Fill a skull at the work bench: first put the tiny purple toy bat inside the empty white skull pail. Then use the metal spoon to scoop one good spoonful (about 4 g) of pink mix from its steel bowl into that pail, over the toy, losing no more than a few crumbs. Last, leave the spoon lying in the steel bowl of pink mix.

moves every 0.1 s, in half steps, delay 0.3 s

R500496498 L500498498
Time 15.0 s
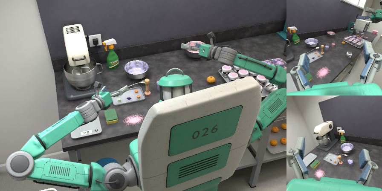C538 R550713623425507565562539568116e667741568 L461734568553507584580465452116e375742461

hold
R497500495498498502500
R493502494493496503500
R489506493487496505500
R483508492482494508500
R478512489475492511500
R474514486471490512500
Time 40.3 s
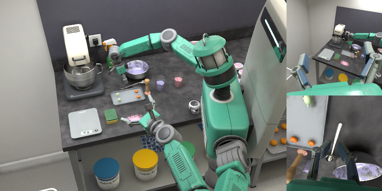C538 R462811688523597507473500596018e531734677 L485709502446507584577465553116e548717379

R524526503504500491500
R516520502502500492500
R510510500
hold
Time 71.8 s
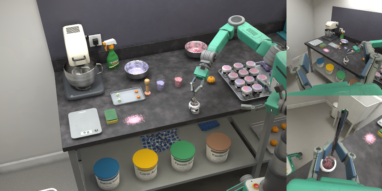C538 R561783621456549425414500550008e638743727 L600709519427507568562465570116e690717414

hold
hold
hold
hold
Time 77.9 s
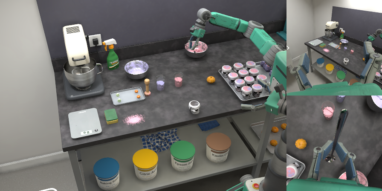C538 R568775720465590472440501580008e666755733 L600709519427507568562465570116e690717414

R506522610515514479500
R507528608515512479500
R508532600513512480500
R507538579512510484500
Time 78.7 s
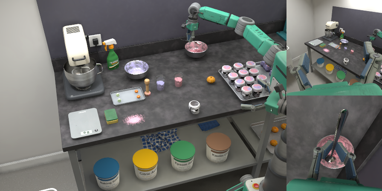C538 R570787766490599493457502590008e650746731 L600709519427507568562465570116e690717414

hold
hold
hold
hold
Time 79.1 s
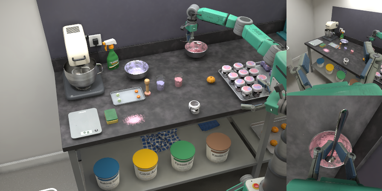C538 R571790770493600497458500591008e649746730 L600709519427507568562465570116e690717414

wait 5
R506518499
R510542500
R512556501500500498500
R508552500500500498500
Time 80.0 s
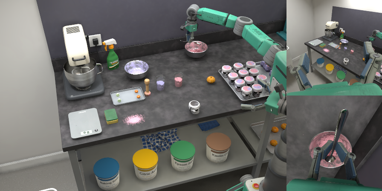C538 R570790770492600497458500591008e648745730 L600709519427507568562465570116e690717414

R504540499501500496500
R504528499503500497516
R504512499
hold
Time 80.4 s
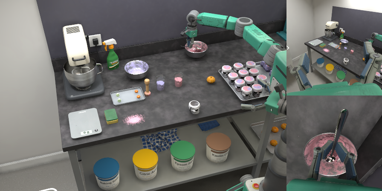C538 R572802770494600497458500591008e650747731 L600709519427507568562465570116e690717414

hold
hold
hold
hold
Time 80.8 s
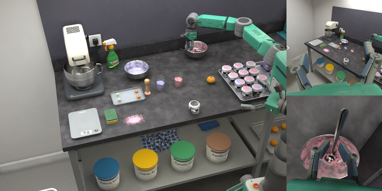C538 R572805770495600498458500591025e649747730 L600709519427507568562465570116e690717414

hold
hold
hold
hold
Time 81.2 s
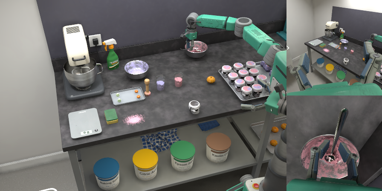C538 R572805770495600498458500591025e649747730 L600709519427507568562465570116e690717414

R502472498
R502446498
R501426496500500500500
R503420497500500500536
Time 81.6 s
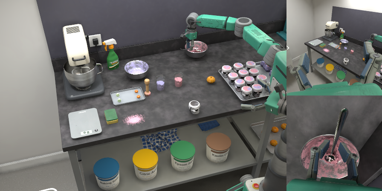C538 R572805770496600498458500591025e649747730 L600709519427507568562465570116e690717414

R501414496
R502412498
R501418496500500498500
R503434497
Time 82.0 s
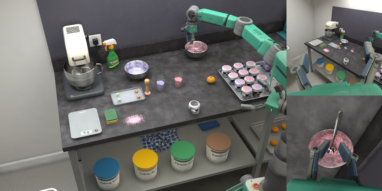C538 R572790770495600498458500591025e649746730 L600709519427507568562465570116e690717414

R503460497
hold
hold
hold
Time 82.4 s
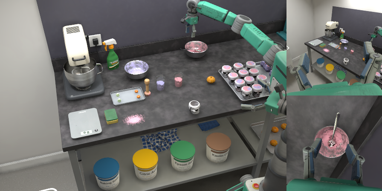C538 R572777770496600498458500591061e645742729 L600709519427507568562465570116e690717414

R502496498
hold
hold
hold
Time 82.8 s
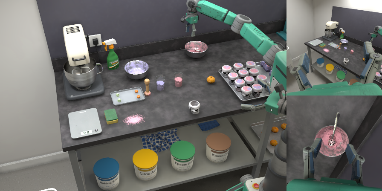C538 R572775770496600498458500591061e645742729 L600709519427507568562465570116e690717414

hold
hold
hold
hold
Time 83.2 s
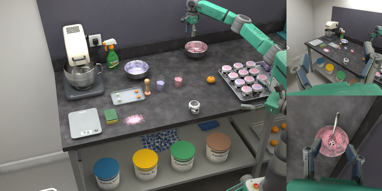C538 R572775770496600498458500591061e645742729 L600709519427507568562465570116e690717414

hold
hold
hold
hold
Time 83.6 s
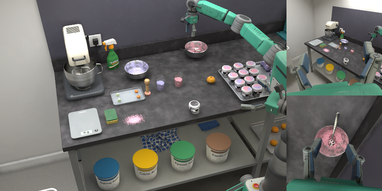C538 R572775770496600498458500591061e645742729 L600709519427507568562465570116e690717414

hold
hold
hold
hold
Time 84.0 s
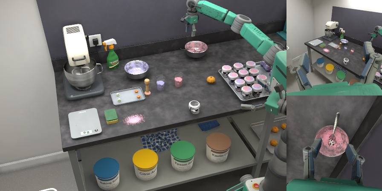C538 R572775770496600498458500591061e645742729 L600709519427507568562465570116e690717414

done
